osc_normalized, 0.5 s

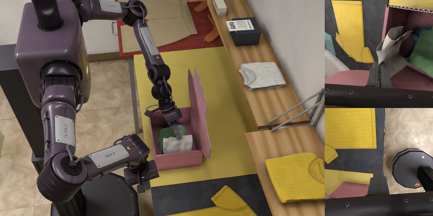R 301 -336 237, 17 0 -99, -98 -10 -17, 0. L 460 -94 182, 25 -60 -76, -1 79 -62, 2. Base. Camera 272 -982 1397, 9 65 -75, 99 -14 -1

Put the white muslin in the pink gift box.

[0.000, 0.000, 0.000, 0.000, 0.000, 0.000, 1.00, 0.001, 0.001, -0.041, -0.030, -0.003, -0.002, 1.00, 0.000, 0.000, 0.000]
